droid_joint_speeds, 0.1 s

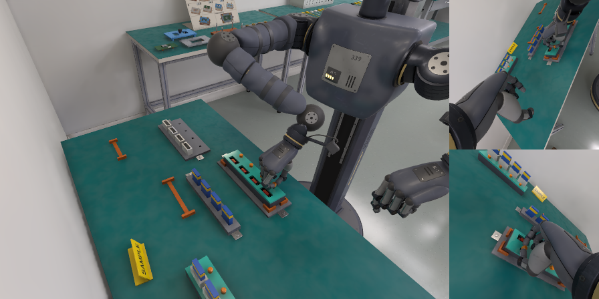R joints 93 5 -114 112 49 -88 124, 445 43 47, 5 -1 -100, 99 -14 5, 1, tips 18 34 106, 19 57 108, 7 44 66, -10 41 58, -21 41 53. L joints 48 93 -43 126 100 -58 -9, 410 317 183, -1 1 -100, -74 67 2, 27, tips 15 -18 124, 15 -76 125, 7 -43 74, -10 -40 66, -21 -39 59. Torso joints 647. Base. Camera 919 356 646, -51 -57 -64, -75 66 1

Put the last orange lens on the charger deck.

[-0.05, -0.01, -0.04, -0.03, -0.06, 0.02, 0.02, 1.00, 0.000, 0.000, 0.000, 0.000, 0.000, 0.000, 0.000, 0.000, 0.000, 0.000, 0.000, 0.000, 0.000, 0.000, 0.000, 0.00, 0.00, 0.00, 0.00, 0.00, 0.00, 0.00, 0.72, 0.000, 0.000, 0.000, 0.000, 0.000, 0.000, 0.000, 0.000, 0.000, 0.000, 0.000, 0.000, 0.000, 0.000, 0.000, 0.000, 0.000, 0.000, 0.00]
